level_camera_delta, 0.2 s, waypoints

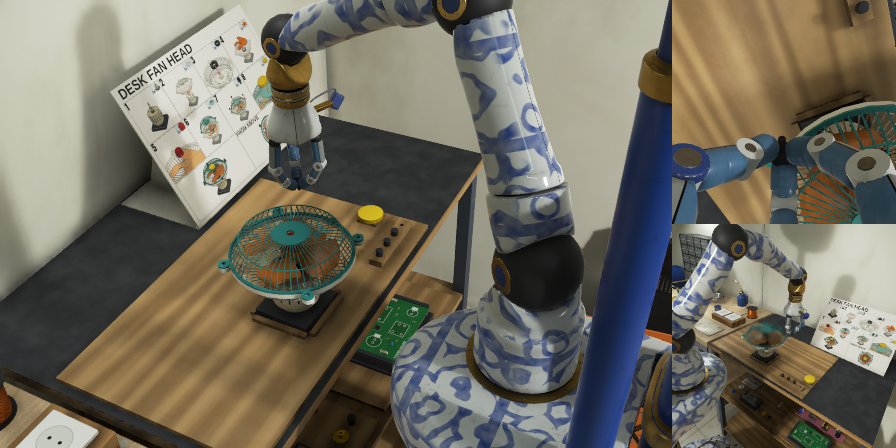R -94 776 1127, 0 100 0, 17 0 -99, 6, tips 0 -13 144, 7 6 145, -9 5 146. Base. Camera 960, -2 61 79, 100 4 0

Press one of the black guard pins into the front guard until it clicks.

R470504487500491501523t500523486i472479473m535483469
